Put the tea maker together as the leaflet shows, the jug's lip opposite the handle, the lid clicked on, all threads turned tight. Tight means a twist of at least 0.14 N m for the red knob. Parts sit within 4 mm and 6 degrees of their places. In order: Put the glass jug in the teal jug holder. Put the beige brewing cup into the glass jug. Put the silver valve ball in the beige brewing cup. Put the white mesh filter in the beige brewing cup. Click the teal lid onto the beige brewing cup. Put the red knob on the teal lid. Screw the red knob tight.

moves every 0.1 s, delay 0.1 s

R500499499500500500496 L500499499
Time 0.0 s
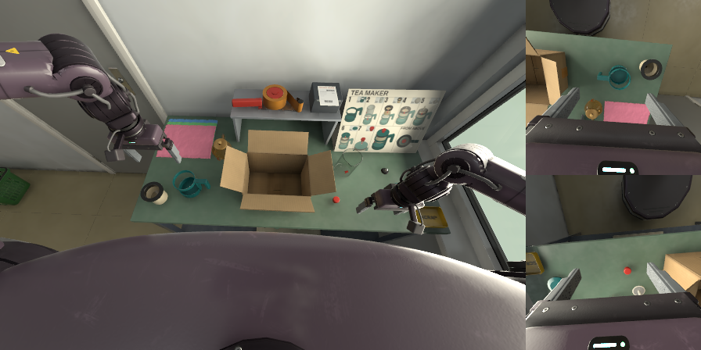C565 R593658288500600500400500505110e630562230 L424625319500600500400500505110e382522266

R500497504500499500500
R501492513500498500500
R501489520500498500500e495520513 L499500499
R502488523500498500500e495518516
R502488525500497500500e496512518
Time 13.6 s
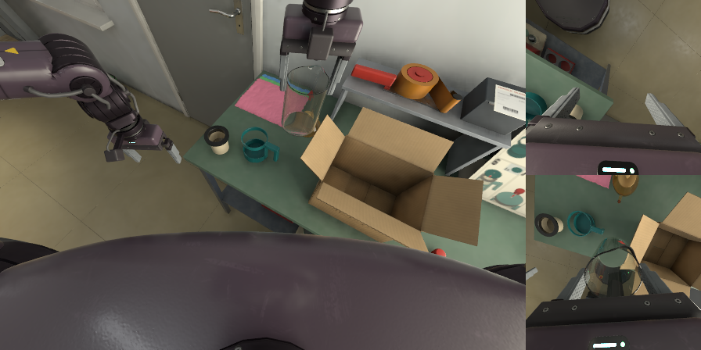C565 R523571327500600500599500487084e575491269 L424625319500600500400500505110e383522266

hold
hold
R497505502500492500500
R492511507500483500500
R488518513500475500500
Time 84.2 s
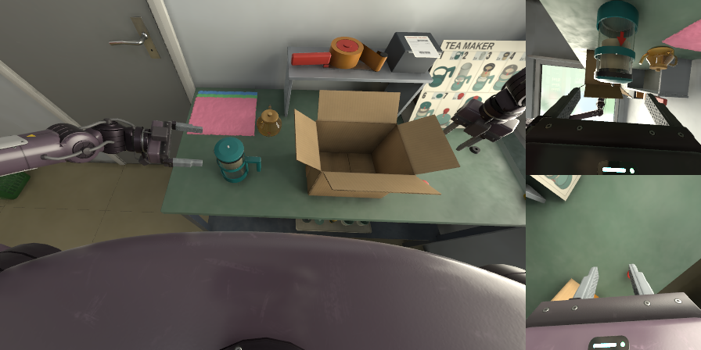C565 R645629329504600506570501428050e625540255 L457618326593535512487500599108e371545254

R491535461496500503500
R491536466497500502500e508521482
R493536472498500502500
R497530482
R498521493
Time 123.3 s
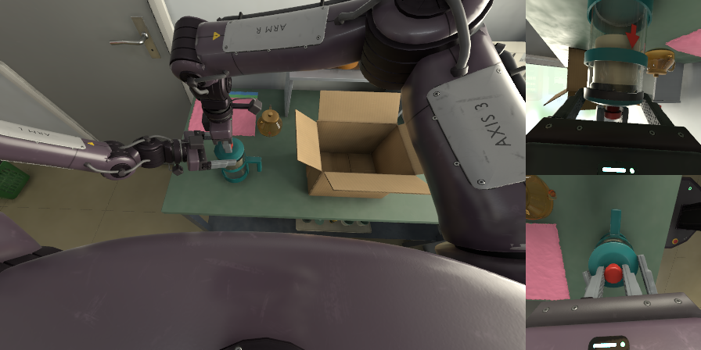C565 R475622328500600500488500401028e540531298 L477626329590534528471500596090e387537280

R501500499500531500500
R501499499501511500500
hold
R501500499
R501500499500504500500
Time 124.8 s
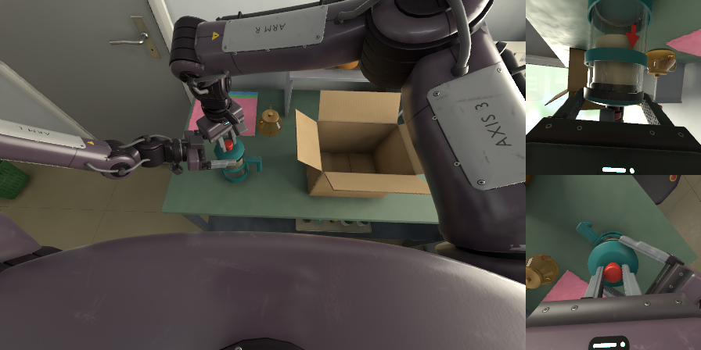C565 R475622328500600500429500430028e540530298 L477626329590534527471500596094e387537280

hold
hold
hold
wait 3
L502499499
Le504500505
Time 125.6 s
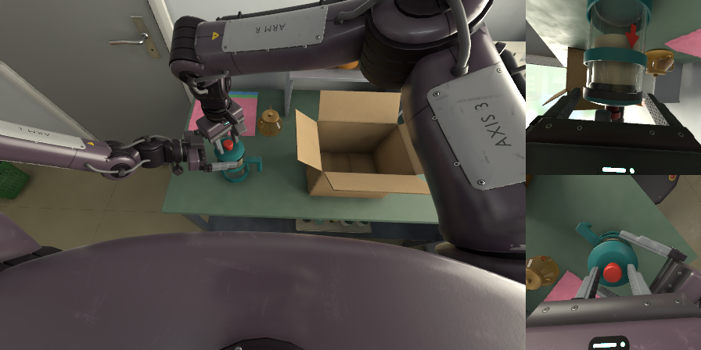C565 R475622328500600500428500431046e540530298 L477626329590534528470500595108e387537280

hold
hold
hold
R501492499 L492496496
R501483499e499487495 L482492493
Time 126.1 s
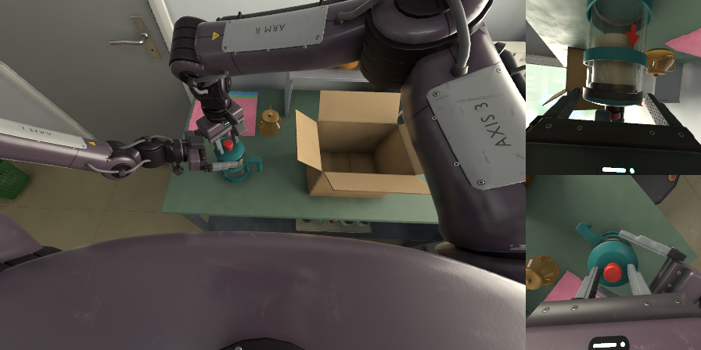C565 R475620328500600500428500431046e540530298 L476625329590534528470500595108e387536279

R501473498e498479492 L471488489
R501466498e498478491 L463485487
R501464498e497476489 L461484487
R502468499e497477488 L463485487
R502475500 L472488490
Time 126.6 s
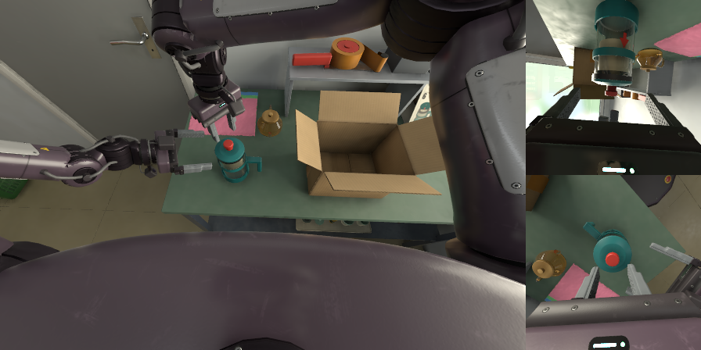C565 R475604328500600500428500431046e540517293 L457618323590534529470500595108e380528264

R502483500 L482492494
R501491499 L491496497
R501497499
hold
hold
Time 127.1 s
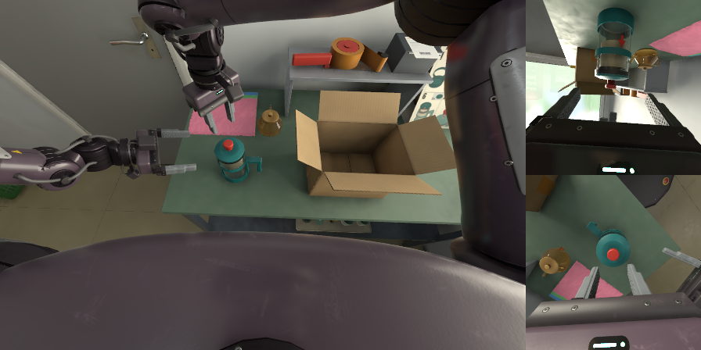C565 R475599329500600500428500431046e540514292 L451616322590534528470500595108e380525261

hold
hold
hold
hold
hold
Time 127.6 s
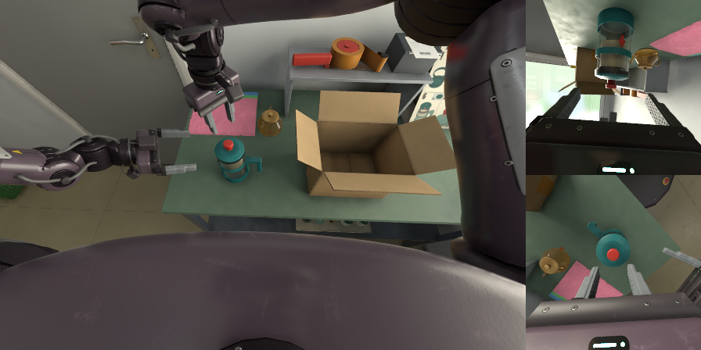C565 R475599329500600500428500431046e540515292 L451616322590534528470500595108e380525261

hold
hold
hold
hold
hold
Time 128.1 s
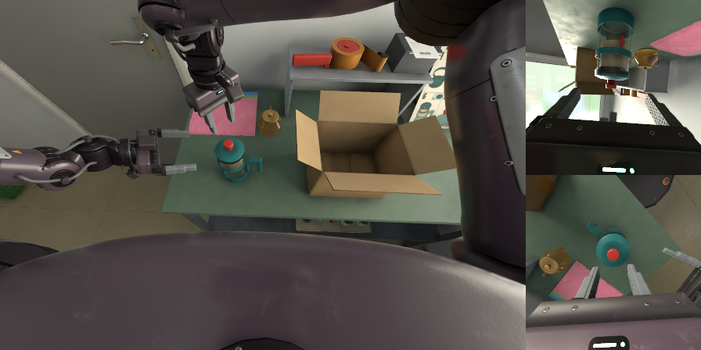C565 R475599329500600500428500431046e540515292 L451616322590534528470500595108e380525261

done
